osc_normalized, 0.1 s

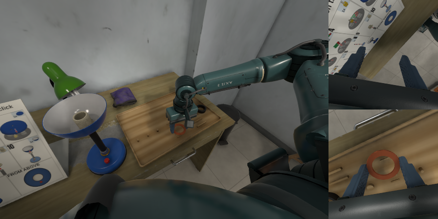R 385 -212 65, 1 0 -100, 1 100 0, 57. L 381 361 300, 1 0 -100, -85 -52 -1, 64. Base. Head -22 45. Camera 105 -30 503, 66 -26 -71, -37 -93 0

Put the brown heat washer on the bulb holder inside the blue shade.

[-0.006, 0.001, 0.159, 0.000, 0.000, 0.000, 0.15, 0.000, 0.000, 0.000, 0.000, 0.000, 0.000, -0.16, 0.000, 0.000, 0.000, 0.000, 0.000]
